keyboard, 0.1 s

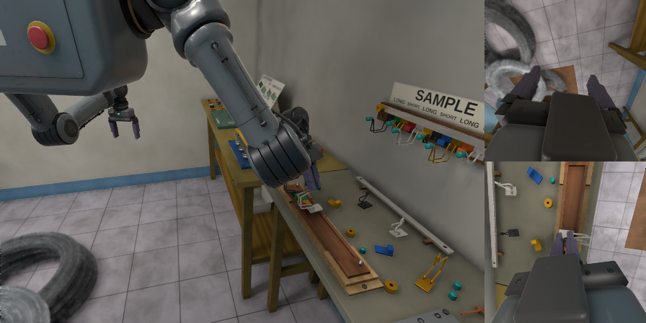R 223 427 669, 32 88 -35, -86 11 -50, 9. L -525 430 1087, 0 100 0, 99 0 -15, 94. Base. Camera 1387, 0 46 89, 100 0 0

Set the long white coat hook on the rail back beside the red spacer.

R> a1 f3 x9
